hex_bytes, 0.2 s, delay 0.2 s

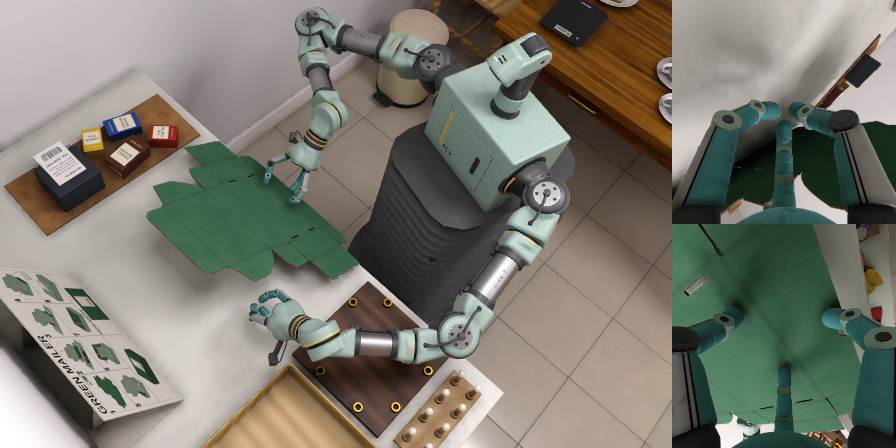R 29 1480 942, -44 76 -49, 90 33 -30, 88, tips 0 -53 147, 44 25 146, -45 27 147. L -13 1427 583, -57 62 55, -82 -37 -43, 12, tips 0 14 147, 12 -7 146, -12 -7 146. Base. Camera 1489, 10 86 49, 99 -11 0

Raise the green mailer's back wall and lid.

8008008008008008005EC80080080080080080080080080072788E981800800800EA3800800800800800800800800800800800800
